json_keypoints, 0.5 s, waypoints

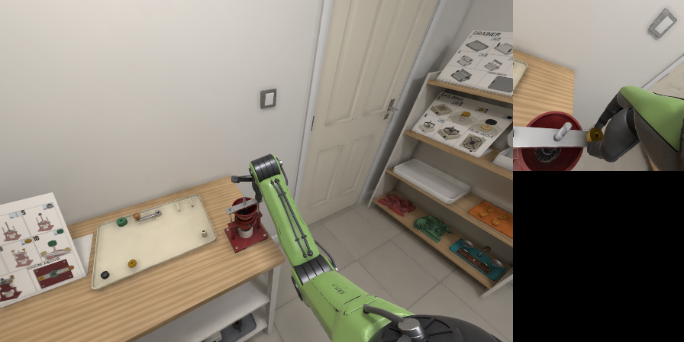R 612 -300 1052, 0 0 -100, 89 -45 0, 11, tips 15 28 124, 16 63 126, 7 45 69, -10 42 61. Base. Camera 127 -40 1581, 71 -36 -61, -46 -89 0
{"arm": {"points": [612.9, -299.4, 1171.9, 598.7, -292.8, 1052.0, 626.0, -306.7, 1051.9], "thumb": [14.9, 28.3, 124.5], "index": [15.5, 62.9, 126.1], "middle": [6.6, 44.8, 69.3], "ring": [-10.1, 42.0, 61.3]}, "base": [0.0, 0.0, 0.000]}

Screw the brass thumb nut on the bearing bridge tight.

{"arm": {"points": [612.7, -299.2, 1172.0, 597.6, -292.0, 1052.0, 626.6, -306.9, 1051.9], "thumb": [2.3, 28.3, 124.3], "index": [28.2, 63.0, 125.9], "middle": [6.6, 44.8, 68.5], "ring": [-10.0, 42.0, 61.4]}}
